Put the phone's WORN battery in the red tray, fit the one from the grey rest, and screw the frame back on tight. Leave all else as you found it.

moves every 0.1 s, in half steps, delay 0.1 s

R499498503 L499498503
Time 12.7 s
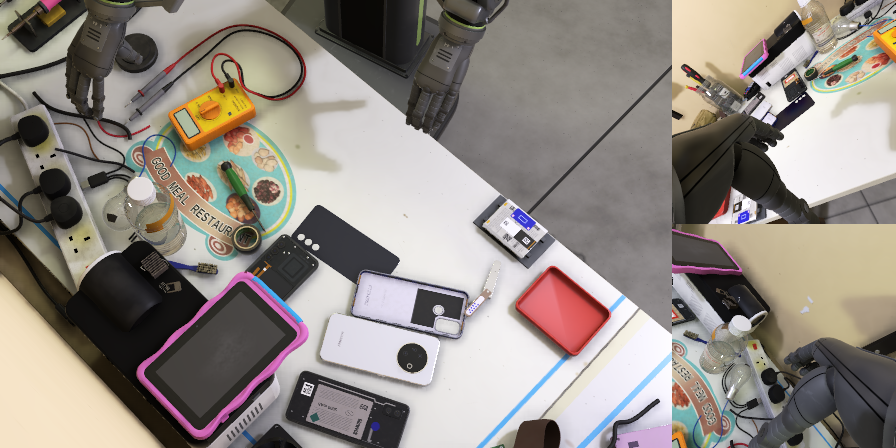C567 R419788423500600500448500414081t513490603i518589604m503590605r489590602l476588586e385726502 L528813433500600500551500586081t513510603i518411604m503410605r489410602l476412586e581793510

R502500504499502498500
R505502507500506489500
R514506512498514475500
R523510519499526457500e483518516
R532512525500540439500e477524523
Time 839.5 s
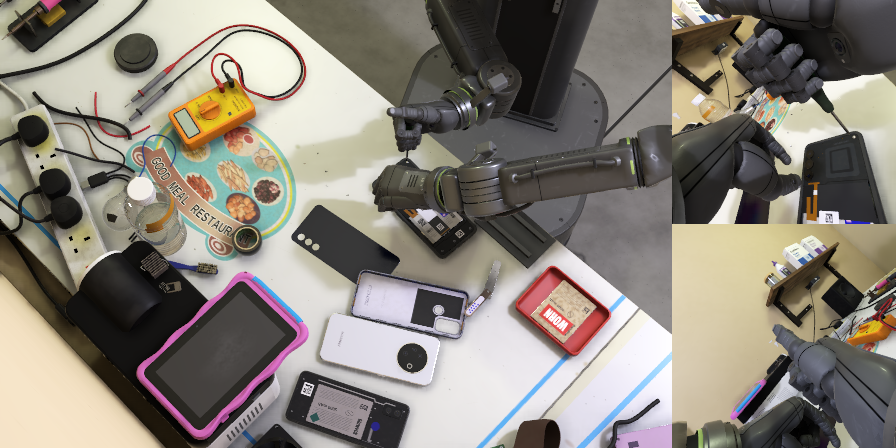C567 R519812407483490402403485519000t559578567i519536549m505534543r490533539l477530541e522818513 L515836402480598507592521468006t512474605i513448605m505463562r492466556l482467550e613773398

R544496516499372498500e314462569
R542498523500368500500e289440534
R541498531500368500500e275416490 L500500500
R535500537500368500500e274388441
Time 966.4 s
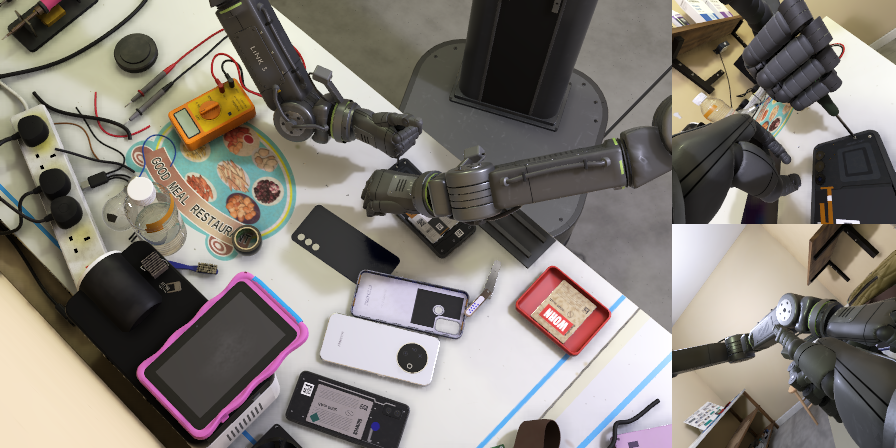C567 R528813425593492535534484407000t559578567i519536549m505534543r490533539l477530541e454774479 L510836401480598507592521468006t513474604i513447605m506463563r492466555l482467550e610780402

R502504495502518499500
R503504492502530499500
R504504490501540497500
R505504487501546497500
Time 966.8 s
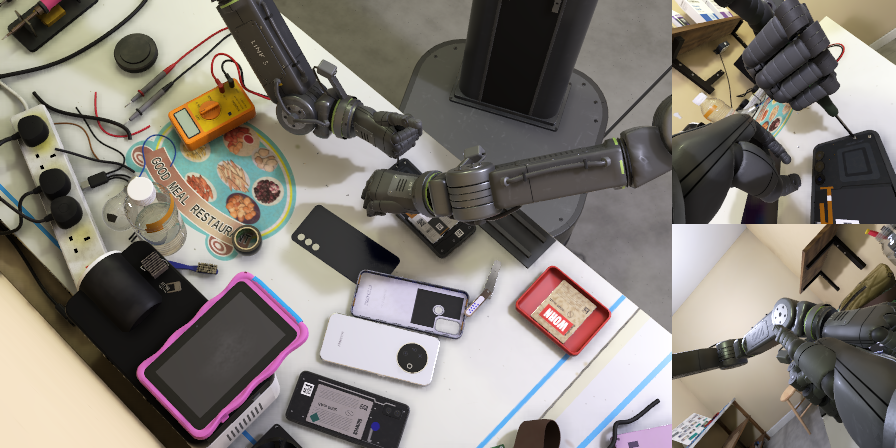C567 R529813423597493521520484403000t559578567i519536549m505534544r490533539l477530541e453775483 L510836401480598507592521468006t513474604i513447605m506463563r492466555l482467550e610780402

R505504487501548497500
R503504486501548497500
R503504486501548497500
R502504484502548499500
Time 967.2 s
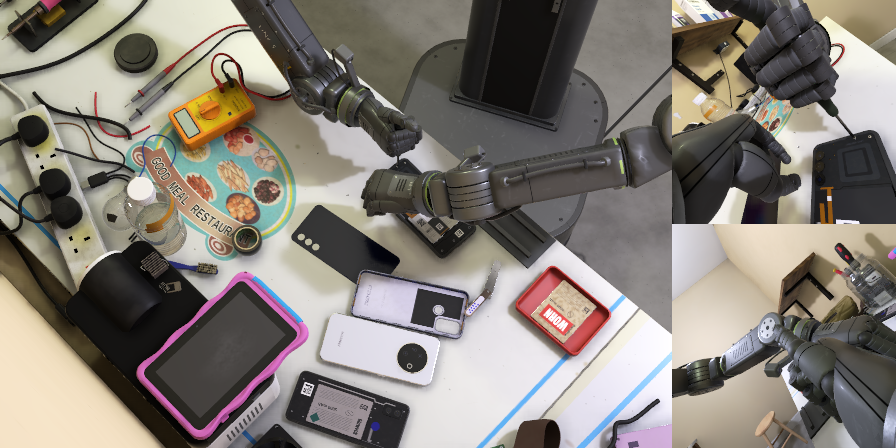C567 R530813419599492494492483402000t559578567i519536549m505534543r490533539l477530541e454779492 L510836401480598507592521468006t513474604i513447605m506463563r492466555l482467550e610780402

R503504486502548499500
R500504485501546497500
R498504486501548497500e525542539
R496504486501550497500
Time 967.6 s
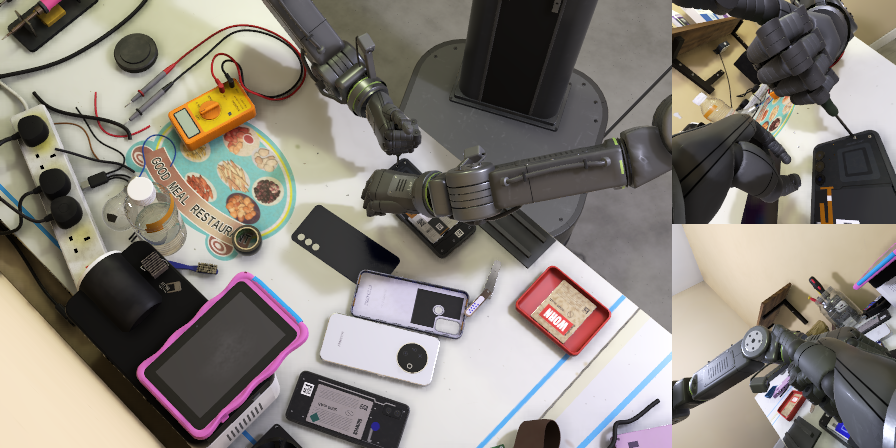C567 R530813415594492467466484407000t559578567i519536549m505534543r490533539l477530541e457786500 L510836401480598507592521468006t513474604i513447605m506463563r492466555l482467550e610780402

R496504486499552498500
R494504485499554498500
R494504485499556498500
R491504484501560497500
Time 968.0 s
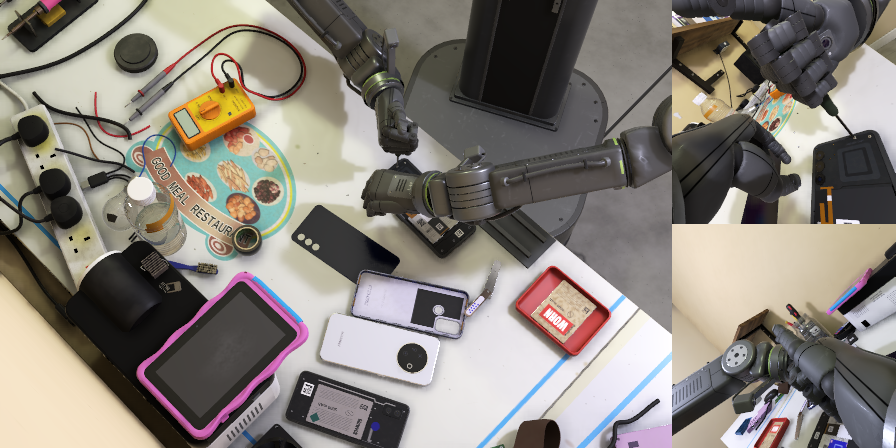C567 R528813412579492440439483422000t559578567i519536549m505534543r490533539l477530541e463794507 L510836401480598507592521468006t513474604i513447605m506463563r492466555l482467550e610781402

R489504485501564497500
R488504486501566497500
R486504486499566498500
R485504489499566498500e586556499
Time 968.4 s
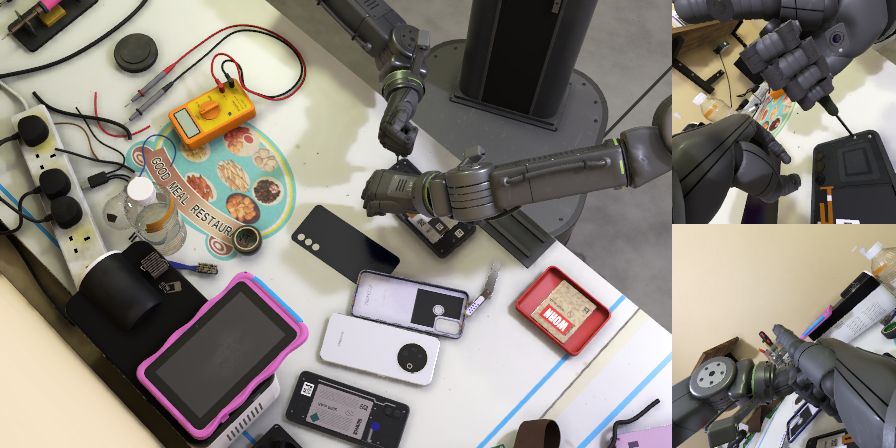C567 R525813408552492415415483450000t559578567i519536549m505534543r490533539l477530541e476804510 L510836401480598507592521468006t513474604i513447605m506463563r492466555l482467550e610781402

R484504492501566497500e591552494
R484504492501566497500e608554500
R482504494499566498500e629554509
R481502497499566498500e645548509
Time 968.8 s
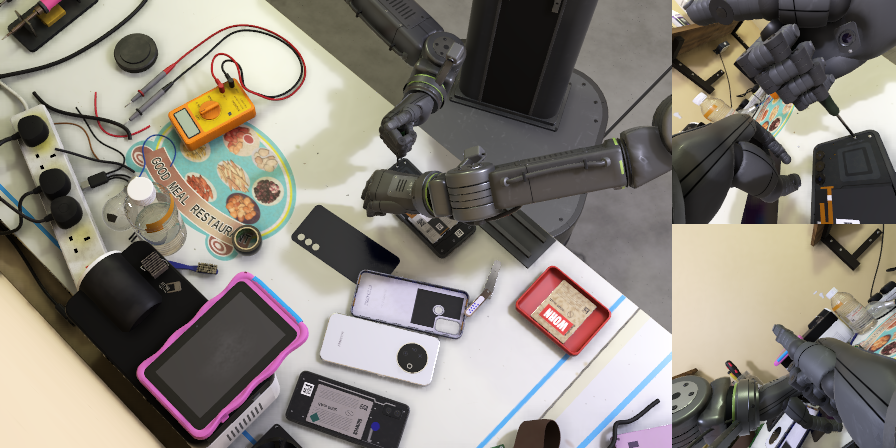C567 R521814406517492402403484485000t559578567i519536549m505534543r490533539l477530541e493813510 L510836401480598507592521468006t513474604i513447605m506463563r492466555l482467550e610781402

R480504500499566498500e652536501
R481504501499562498500e649524494
R482504503499558498500e640512487 L501498502
R484504504499548498500e619504483
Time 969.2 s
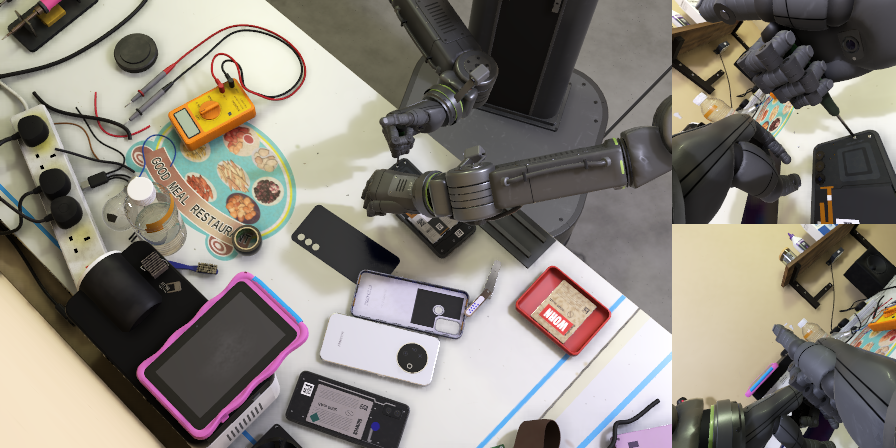C567 R516814405481492402403483520000t559578567i519536549m505534543r490533539l477530541e517818510 L510836401480598507592521468006t513474604i513447605m506463563r492466555l482467550e610780402

R488502503499538498500e587498479
R493498503499524498500
R494494502
R499490503
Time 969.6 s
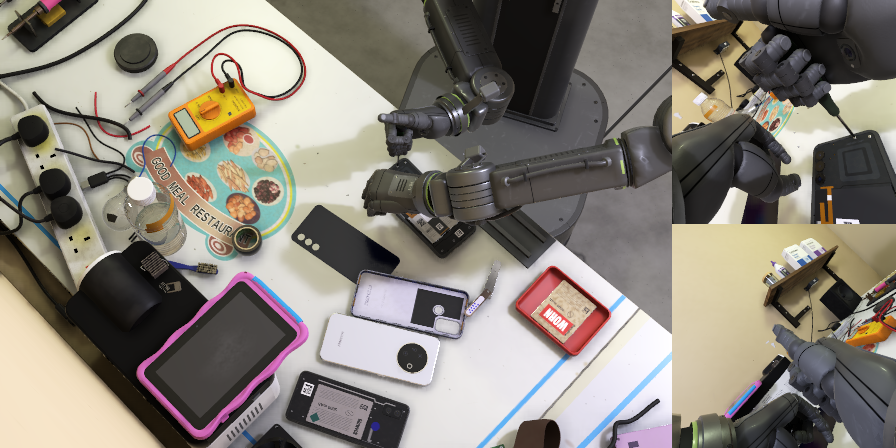C567 R514813406465492407408484536000t559578567i519536549m505534543r490533539l477530541e528818507 L510836401480598507592521468006t513474604i513447605m506463563r492466555l482467550e610780402

R499488503
R501490502
hold
hold
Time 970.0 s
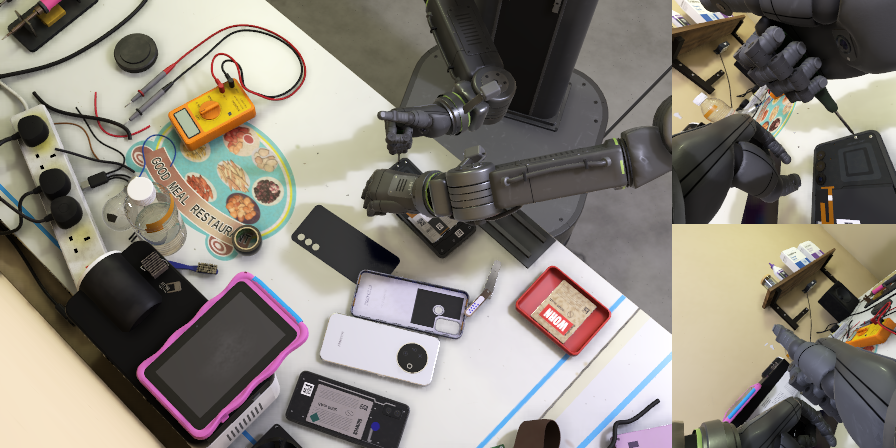C567 R514812406464492407408484537000t559578567i519536549m505534543r490533539l477530541e528818507 L510836401480598507592521468006t513474604i513447605m506463563r492466555l482467550e610780402

R501498502500502500500
hold
hold
R513498501500458500500
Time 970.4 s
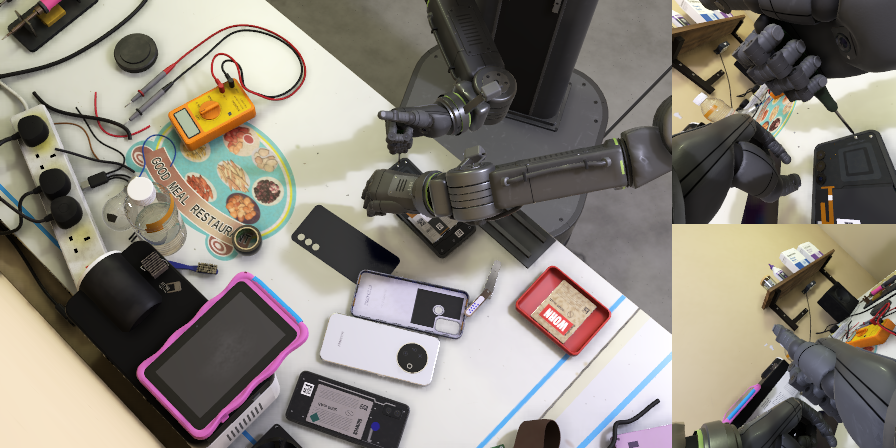C567 R514812406463492407409484537000t559578567i519536549m505534543r490533539l477530541e529818507 L510836401480598507592521468006t513474604i513447605m506463563r492466555l482467550e610780402

R527496502500414500500
R539496510500382500500e322478583
R542498517500372500500e292456561
R543498525498370501500e278432528
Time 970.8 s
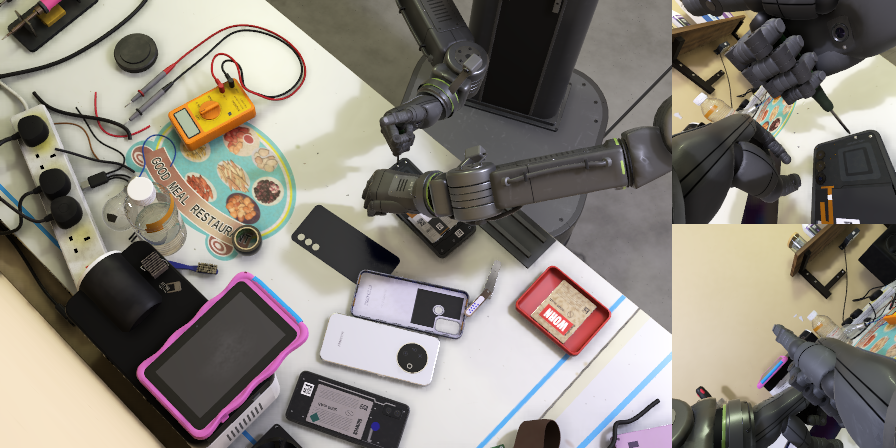C567 R521811406519491402403484482000t559578567i519536549m505534543r490533539l477530541e505815519 L510836401480598507592521468006t513474604i513447605m506463563r492466555l482467550e610780402

R541500531498368501500e276406488
R534500535501368502500e281380444
R523504540503368503500e302358401
R510506544503370503500e340352372
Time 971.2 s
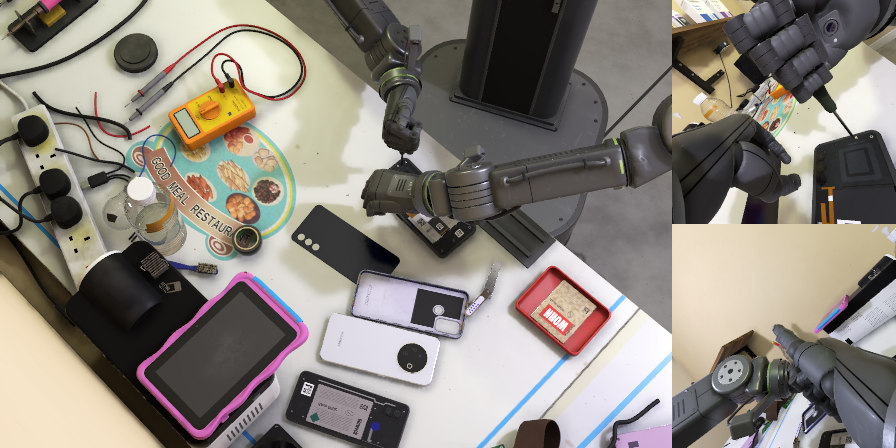C567 R530810412582489444443483420000t559578567i519536549m505534543r490533539l477530541e468798512 L510836401480598507592521468006t513474604i513447605m506463563r492466555l482467550e610780402

R498508546504370505500
R490508548504370505500
R485510547505374507500
R487510536505408507500
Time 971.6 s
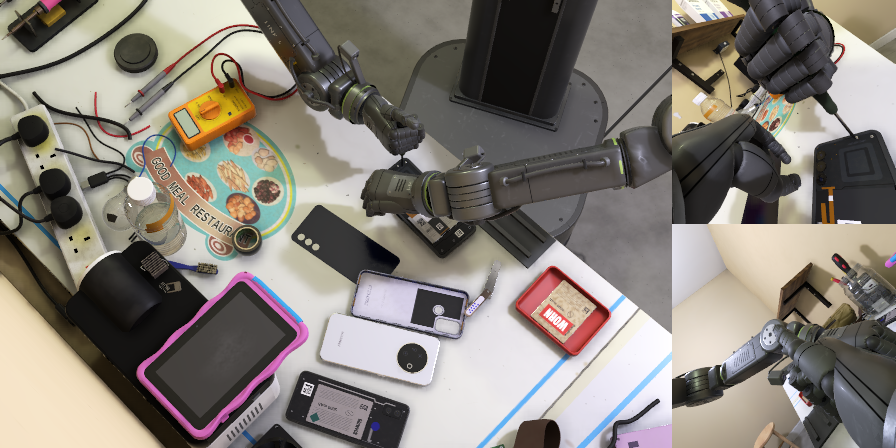C567 R530811422599489513511482402000t559578567i519536549m505534543r490533539l477530541e454779489 L510836401480598507592521468006t513474604i513447605m506463563r492466555l482467550e610780402

R491508521503448507500
R498506510
R502504504
R503504501
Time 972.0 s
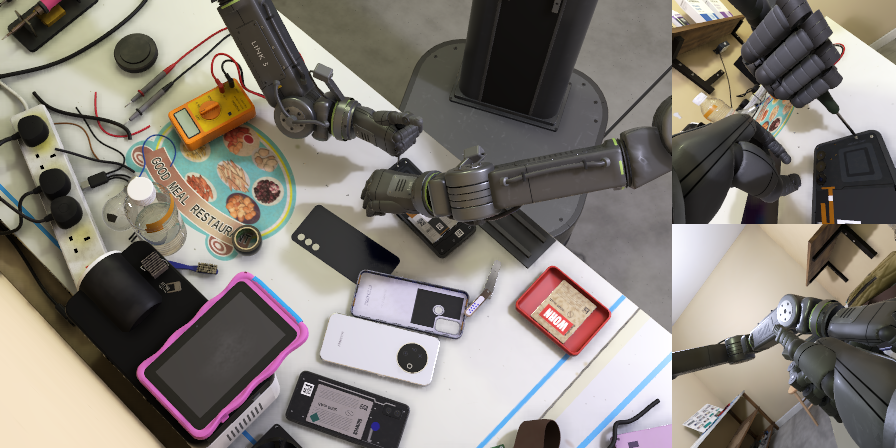C567 R529813425593492535533484407000t559578567i519536549m505534543r490533539l477530541e454777483 L510836401480598507592521468006t513474604i513447605m506463563r492466555l482467550e610780402

R503504501
hold
hold
R500504500
hold
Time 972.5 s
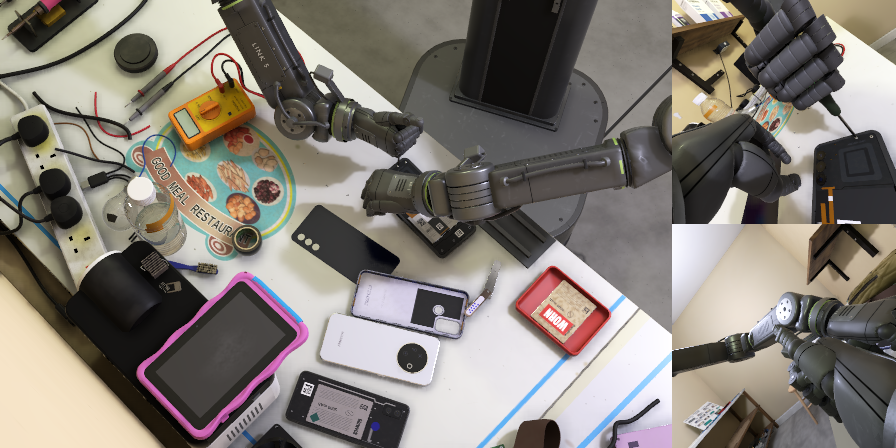C567 R529813425593492535534484407000t559578567i519536549m505534543r490533539l477530541e455777482 L510836401480598507592521468006t513474604i513447605m506463563r492466555l482467550e610780402

R501506497502508499500
R502504495502520499500
R505504491502530499500
R506504489499538498500
